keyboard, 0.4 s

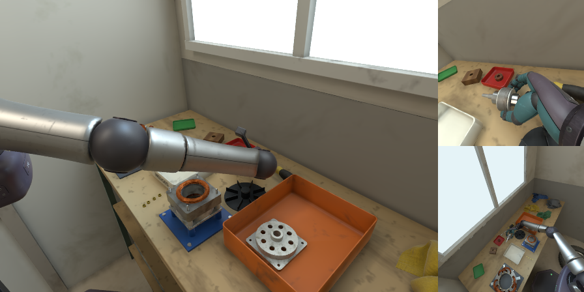R 51 497 718, -55 65 52, 69 1 72, 50, tips 15 12 124, 23 79 125, 6 77 125, -10 43 56, -22 42 51. Base. Camera 1360, -3 51 86, 100 5 0

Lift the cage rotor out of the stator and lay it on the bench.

> f1 x15
